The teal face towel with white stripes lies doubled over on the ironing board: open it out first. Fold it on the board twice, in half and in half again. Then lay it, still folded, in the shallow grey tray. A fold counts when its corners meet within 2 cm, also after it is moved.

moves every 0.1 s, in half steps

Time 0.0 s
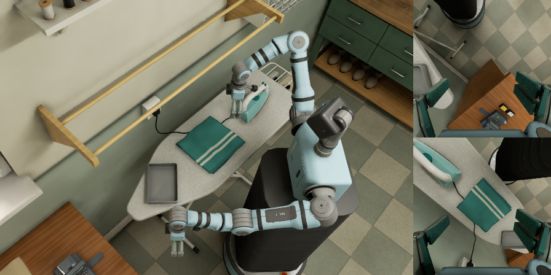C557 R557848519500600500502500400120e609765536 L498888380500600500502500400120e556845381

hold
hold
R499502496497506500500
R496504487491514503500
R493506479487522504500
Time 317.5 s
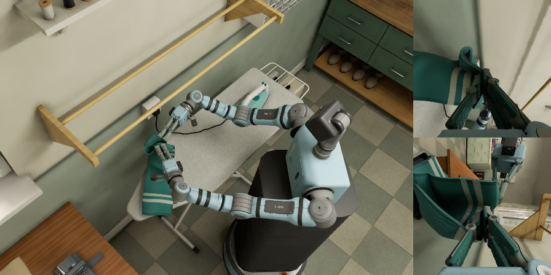C557 R481859482444520420490402483004e570866517 L479853463463517591492401515003e559850399

hold
hold
hold
hold
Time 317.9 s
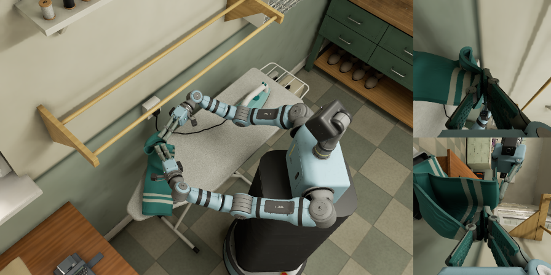C557 R481859482444520420490402483004e570866517 L479853463463517591492401515003e559850399

hold
hold
R501496510 L501490504
R502494520 L501480507501500501500
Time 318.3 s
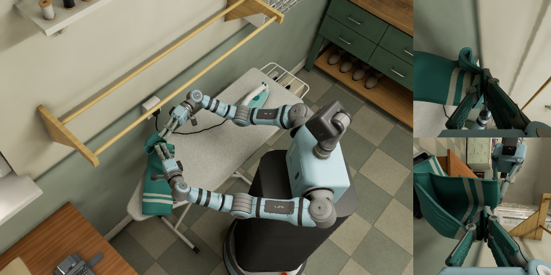C557 R481859484444520420490402483004e570866518 L479852463463517591492401515003e559849399

R504492527500502500500 L501474510
R504492527 L503472511504500502500
R502492526 L504472510
R502492526500502503500 L503474509504498502500
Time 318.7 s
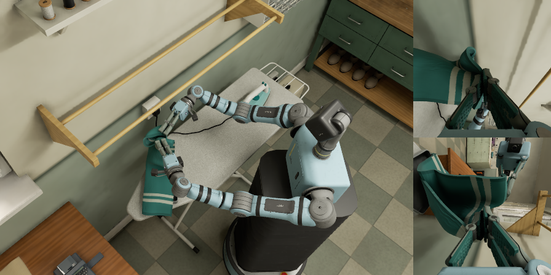C557 R481857489443520420490402483004e570864521 L479846466463514592493401512003e559848401

R504494524 L501474507
R504494524 L503476506504500502500
R502492526 L504474507
R502492526499502501500 L504474507504500502500
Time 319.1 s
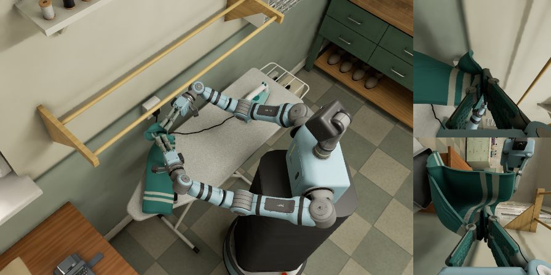C557 R482856494442519421491402483004e571862524 L479841467462512592494401510003e559848402

R502492526 L503474509503500503500
R502492523 L504474507503500503500
R502494514500502500500 L503484503
hold
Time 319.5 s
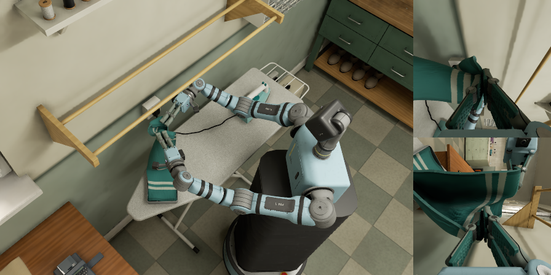C557 R482855498441518421491402484004e571861526 L480837468462510592496400509003e559847403

hold
hold
hold
hold
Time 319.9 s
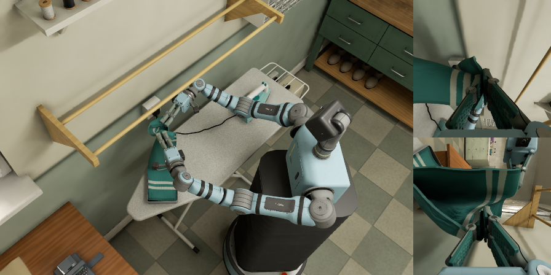C557 R482855498441518421491402484004e572861527 L480837468462510592496400509003e559847403

hold
hold
L500498500
hold
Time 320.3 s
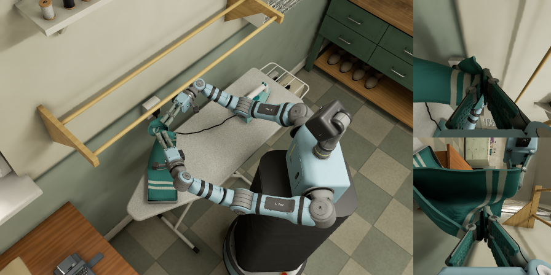C557 R482855498441518421491402484004e572861526 L480837468462510592495400509003e559847403

hold
hold
hold
hold
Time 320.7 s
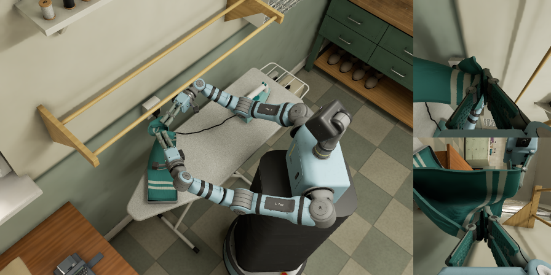C557 R482855498441518421491402484004e572861526 L480837468462510592495400509003e559847403

hold
hold
hold
hold
hold
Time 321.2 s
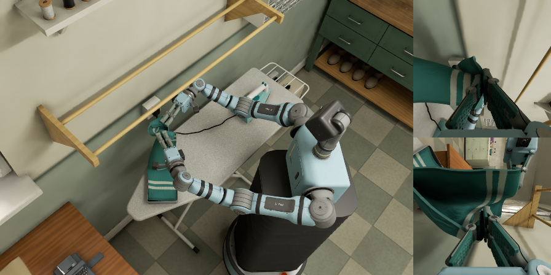C557 R482855498441518421491402484004e572861526 L480837468462510592495400509003e559847403

hold
hold
hold
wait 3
R503504497 L501516501
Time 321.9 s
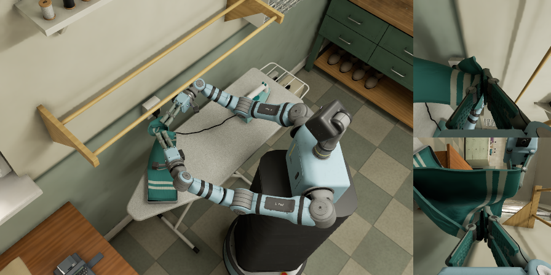C557 R482855498441518421491402484004e572861526 L480837468462510592496400509003e559847403

R503510494 L500532503499500499500
R504512493500498500500 L500540503497500497500
R504512493501498499500 L500540503494500497500
R506512492501498499500 L500540503494500497500
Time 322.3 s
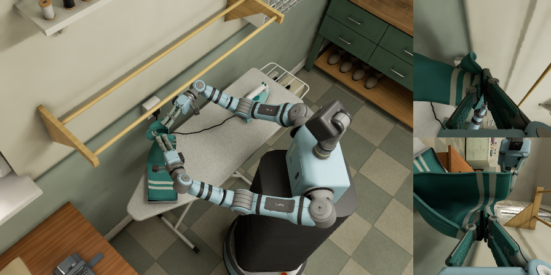C557 R483857497442519421491402484004e572862526 L480845469462512592494401511003e559848403

R507510490501496499500 L500538503494500497500
R507508490501494499500 L500538500494498497500
R504506490501494499500 L500538500494498497500
R506506489501496499500 L500538500494498497500
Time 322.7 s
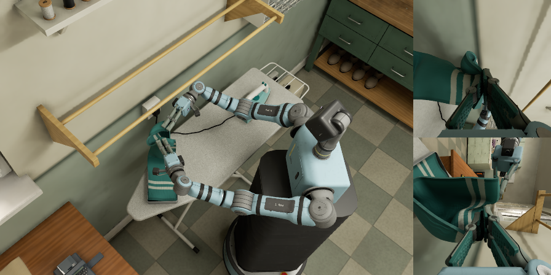C557 R484859495445520419491402483004e572863525 L479854469462516591492401514003e560850403

R506506489501496499500 L499536501494498497500
L500522500
hold
L500500500499500499500
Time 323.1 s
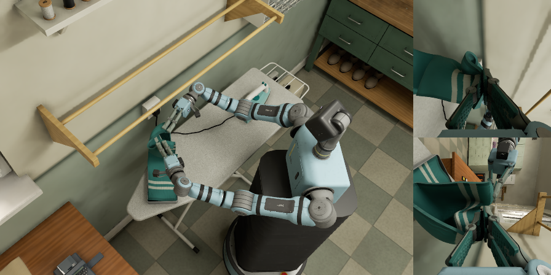C557 R485860494446520418490402482004e572863525 L479858469461518590491402516003e560851403

hold
hold
hold
hold
R501500499
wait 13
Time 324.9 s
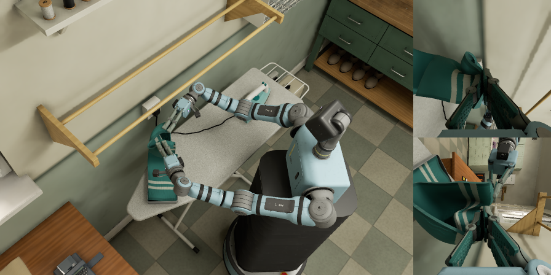C557 R485860494446520418490402482004e572863525 L479858470461518590491402516003e560850403

R503498486501496499500 L502502479496500498500
R505498470501494499500 L503504456493498498500
R507500463503492497500 L501508446493498498500
R508504462503492497500 L503512448494498497500
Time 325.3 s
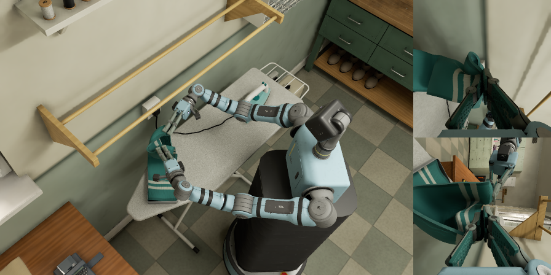C557 R486860489449522417490402481004e571864523 L479858463460522589490402519003e561854400

R505504462504492499500 L503518451494498497500
R505506465504492499500 L501522455494496497500
R505506465503492497500 L501526458493496496500
R505510465503492497500 L502528459493496496500
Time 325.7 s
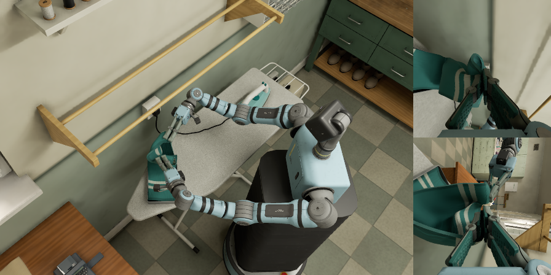C557 R486861483453524415490403478004e569865519 L480862454459525587487403522003e562859396

R504510466503492497500 L502532459493496496500
R505512468506494497500 L502534462492496497500
R505514468506494497500 L502538465492496497500
R505516468504494496500 L504538469492494497500
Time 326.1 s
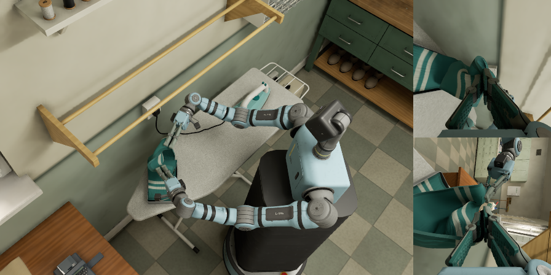C557 R487864475459528413489404474004e568866514 L480870445457531584484405527003e564863392

R504516469503494497500 L504540472492492497500
R504516469504494499500 L502542473492492497500
R504518469506494497500 L503544475492494497500
R504518469506494497500 L503546475492492497500
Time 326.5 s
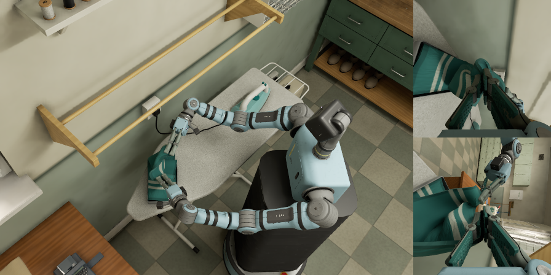C557 R488868468463531412488405471004e567866510 L481879439453537580481407531003e567868390

R504518469506494497500 L502544476492492497500
R504516472503494497500 L503542477492494497500
R502510482503496497500 L502528484494496497500
hold
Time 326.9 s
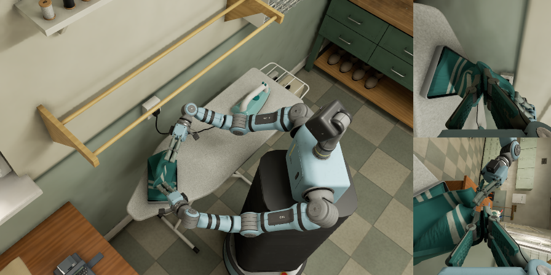C557 R488871462467534412488406468004e565866506 L481887435450541576478409535003e570871389

hold
R501500501
hold
hold
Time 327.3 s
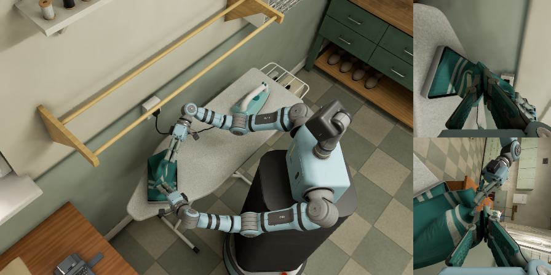C557 R489871463467534412488406468004e565866506 L481887435450541576477409535003e569871389

hold
hold
hold
hold
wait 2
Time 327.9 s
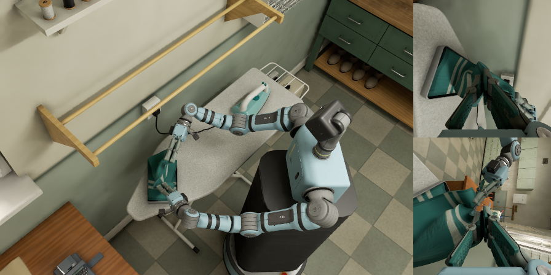C557 R488871463467534412488406468004e565866506 L481887435450541576477409535003e569871389

hold
L500502500
R489496505499508501500 L501512499497498500500
R476490512497516503500 L501524499497496500500
R469488513498520504500 L503532497497496500500
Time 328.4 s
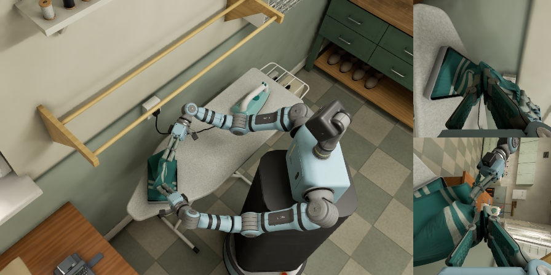C557 R485870464461533414486406470004e566867506 L481890435449542575477409535003e570872389

R469488513498522504500 L502534496494496500500
R469492511498522504500 L502534496493494498500
R469496508497522503500 L501532499
R467500503498522504500 L501532499496496498500
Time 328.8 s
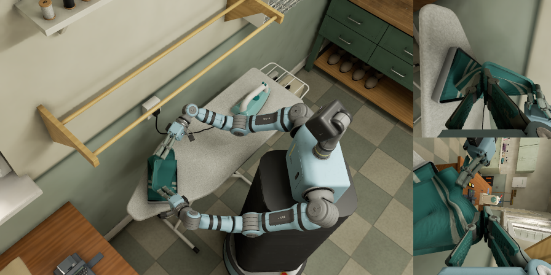C557 R479869466448531420484405473004e566867506 L481897435447544573476410537003e572874390

R467504501500520503500 L503534497494496497500
R466508499501520501500 L502536496494496497500
R466510496501522501500 L500536497494496497500
R466512494500522503500 L500536497494496497500
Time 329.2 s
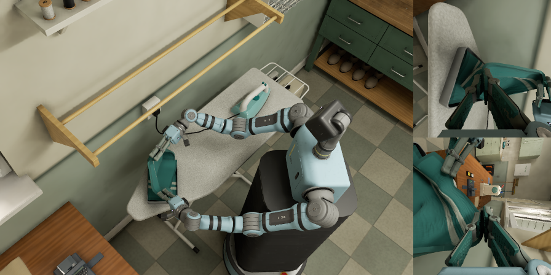C557 R472872465438531428481405475005e566868502 L481903435446546570475411539004e573875390

R469510496500520503500 L503534497
R480504500500514503500 L503524497496498496500
hold
hold
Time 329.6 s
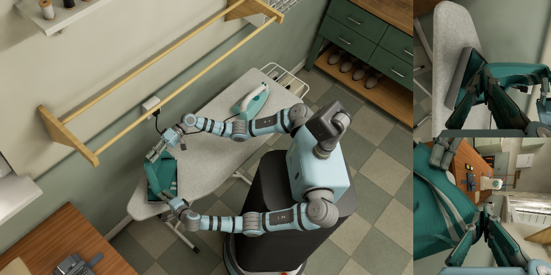C557 R468873464433531433479405477005e566869499 L481906435445547570475412539005e573875391

hold
hold
hold
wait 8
R499502496503504503500
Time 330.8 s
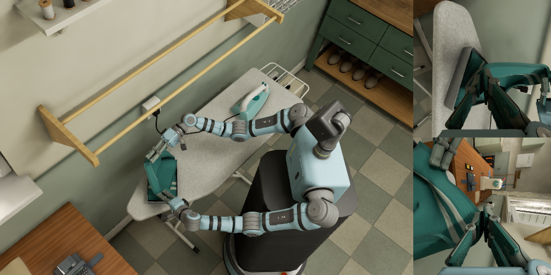C557 R469873464433531433479405477005e566869499 L482906435446547570475412540005e573875391

R499512487
R500518483504504502500
R502520484
R502512490
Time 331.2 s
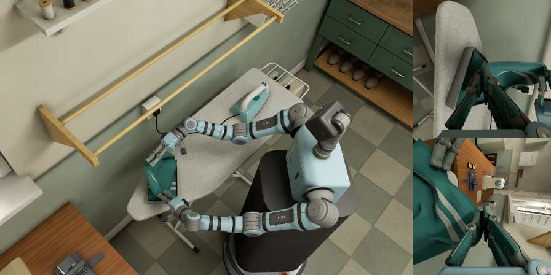C557 R468877461432533435478406475004e567871496 L482907434446548569474412540004e573875391

R500504497501502501500
hold
hold
hold
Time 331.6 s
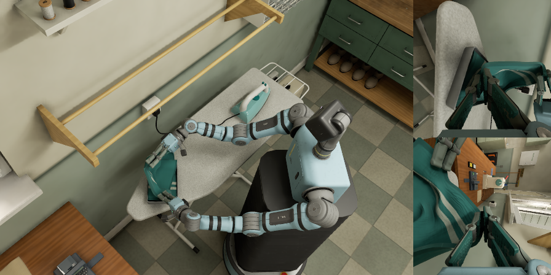C557 R468878460431533436479406474004e567871495 L482907434446548569473412540003e573875391

hold
hold
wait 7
R504492504500498500500 L501476501501500501500
R510486507500494500500 L501452504506502503500
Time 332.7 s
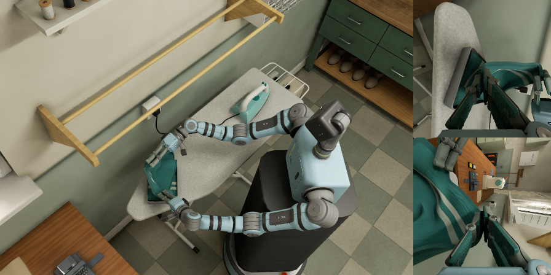C557 R469877461432533435479406474004e567871496 L482904434445547569474412540003e573875391

R511482509500494500500 L503440506507504502500
R510482510499494499500 L501438504508504503500
R508482509500494497500 L501438504508504503500
R510482510500494497500 L501438507508504503500
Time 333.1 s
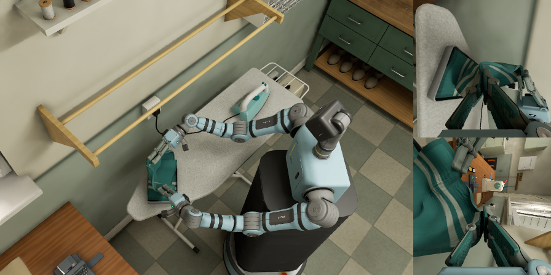C557 R471874463435534432479406474004e566870498 L482893435446543572476410536003e573875391

R511482520499494499500 L500442520510506504500
R513482531499494499500 L499450531510508504500
R513482540500494500500 L498452538510508504500
R513482540500494500500 L499452540510506504500
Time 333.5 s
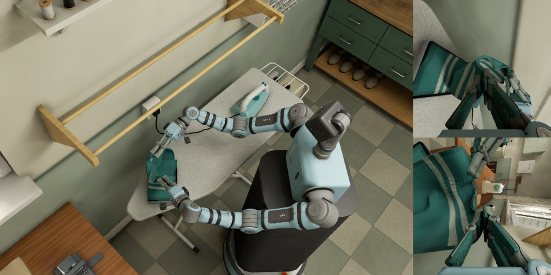C557 R473870468438534430479406473004e566868504 L482882440449538577480407532003e570872393

R515482539 L500452538510506504500
R516482537500496500500 L499452537510508504500
R515482536499494499500 L499454537511508503500
R512482538499494499500 L499454540511508503500
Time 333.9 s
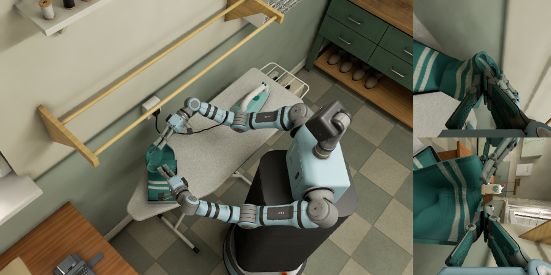C557 R476866476440534428480406473004e567867510 L481872449452531582483405526003e568867396

R512488544500494500500 L499460542510506504500
R513492551501494499500 L499464548507506504500
R514494553500494497500 L500466552507506504500
R514494553500494497500 L500468552506506503500
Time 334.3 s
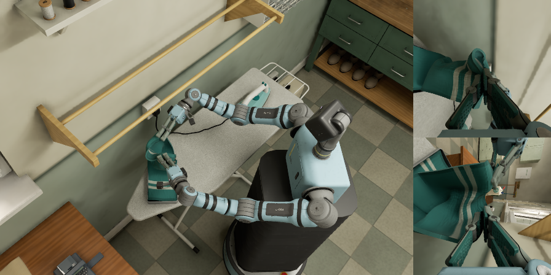C557 R479864488444535425480406472004e567863517 L481864460456525586487403521003e565862400

R514496553501494499500 L500468550507506502500
R514498553501494499500 L499472548506506503500
R513510551503496497500 L500490547
R511522550504498496500 L500512544499500499500
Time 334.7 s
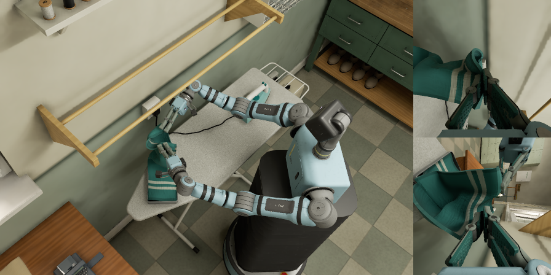C557 R482865497447536423480407471004e568858523 L481860469458522588489402519003e563856405

R508534534506500497500 L499530528497500497500
R504540518506500497500 L498542510494500497500
R503542509507500496500 L500546500493500496500
R501538504507500496500 L499546499493498496500
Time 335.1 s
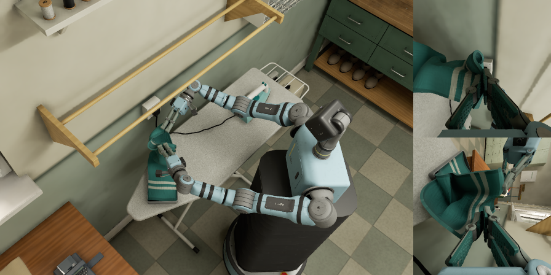C557 R483873503448540425478408467004e568858525 L481869473459526587486404523003e562853406

R501524501 L500528500
R501508501503500497500
hold
L501500499
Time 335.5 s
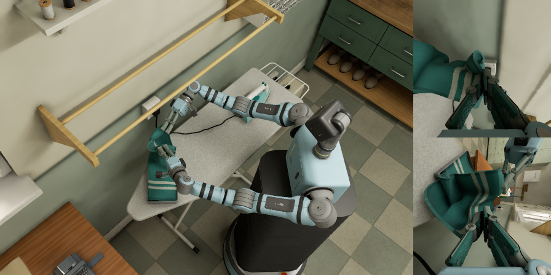C557 R483875503449542425476409465004e568858525 L481871473459528587485404524003e562853406

hold
L501500499501502501500
hold
R500500500
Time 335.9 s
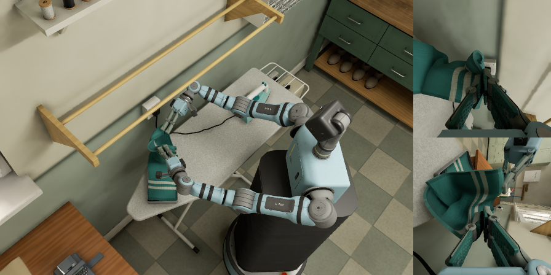C557 R483875503449542425476409465004e568858525 L481871473459527587486404524003e562853406

hold
hold
hold
hold
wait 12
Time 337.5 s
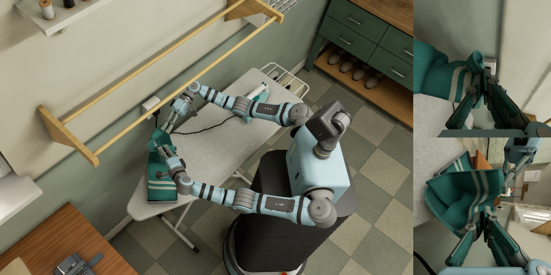C557 R483875503449542425476409465004e568858525 L481871473459527587486404524003e562853406

R498494477499502501500 L500504483500498500500
R494488456 L501510466
R491484445497504503500 L500514456500498500500
R493484443497504503500 L501514455500498500500
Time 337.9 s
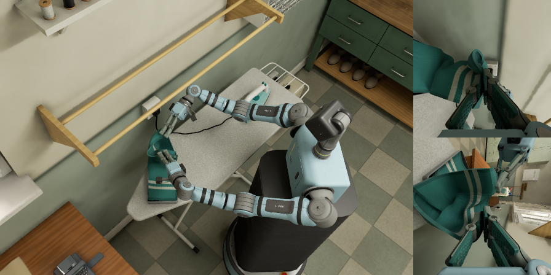C557 R481873495447541426476409467004e569861522 L481874466458528586486404524003e563857404

R493484446497504503500 L501512458499498501500
R493488449 L501514460499498501500
R491496450498504504500 L501522460497496500500
R491506450 L501528460496494498500
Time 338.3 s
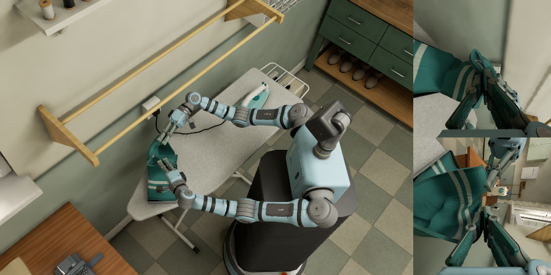C557 R480872484444539427477408468004e569865516 L481877458456529585485404525003e565862400

R491510450499504501500 L502532459496494498500
R491510450499504501500 L501530460496494498500
R490512452500506503500 L501530460496494498500
R491512453500504503500 L502532462494494500500
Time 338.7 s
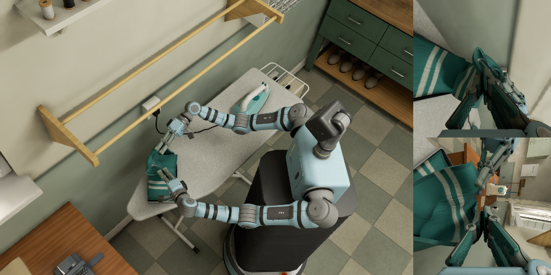C557 R477874474441538429477408469004e569869509 L481884450453532582483405527003e568868396

R491516459499504501500 L502532468493494498500
R491518462499504501500 L502536473492494497500
R490520463 L501536475492494497500
R491522464501504501500 L501536472492494497500
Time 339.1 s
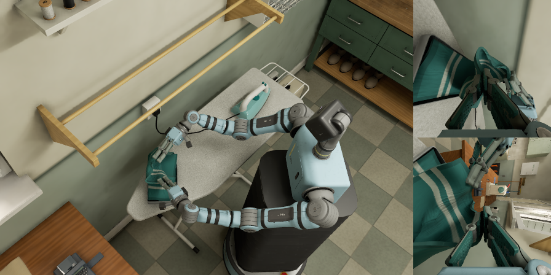C557 R476878467440537430477407470004e568871503 L481890444450537579481407531003e570871394

R490522463 L501534472492492497500
R491520464 L502534473492492497500
R492518472500504500500 L502532479492494497500
R496518476 L499530484492496497500
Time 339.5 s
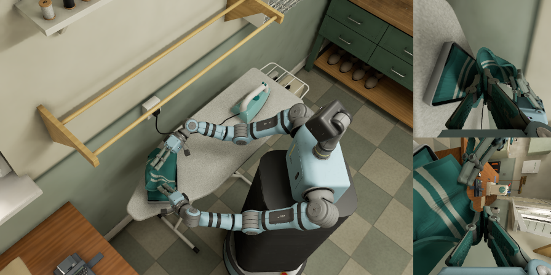C557 R473882460438537431477407470004e568872497 L481897439447542574477409535003e572874392

R496520479501504501500 L499530487492498497500
R495520480 L502528487492498497500
R493518479500504500500 L502528487493496496500
R495514480500504500500 L502526487494496497500
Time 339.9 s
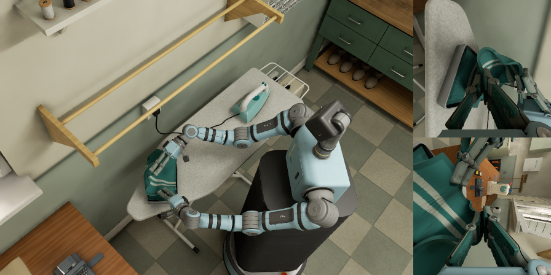C557 R472887455436537433477407471004e569873493 L481904436447547570474412539003e572874392

R499510487 L500516492496498498500
hold
L500500500
hold
hold
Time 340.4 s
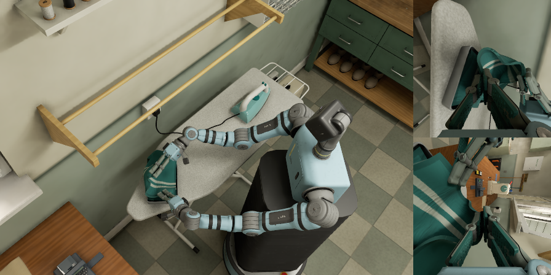C557 R472887454435537433477407471004e569874492 L482906435446548569474412540003e572874391

hold
hold
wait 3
R500500503 L499508501499500499500
R500502503 L497516503496498498500
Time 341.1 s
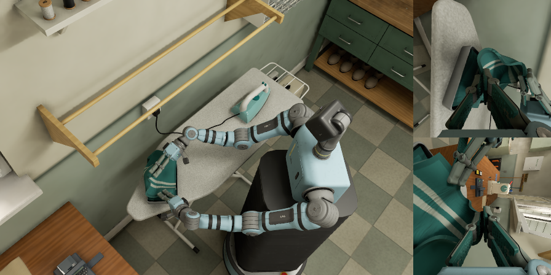C557 R472888454435537433477407471004e569874492 L481907436447548569473412540003e572874391

R500502503 L497520503494496497500
R501502504501500499500 L498520504493496496500
R501502504 L497518506
R501500504 L497510508496498498500
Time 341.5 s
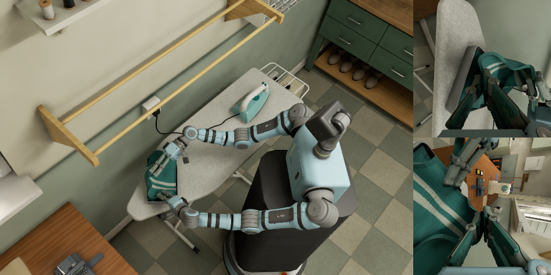C557 R472888455436538434476408470004e569874492 L481911437446552567471414543003e571873392

R501500504 L497508508
R501500504 L498508510497500497500
R501502504 L498506507
hold
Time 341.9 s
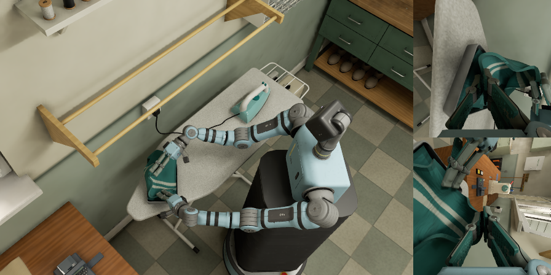C557 R472888456436538434476408470004e569874493 L480912438447553566470415544003e570871394

R500500500
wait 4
L499496499500500500510
L499494499499500501513
L499492499
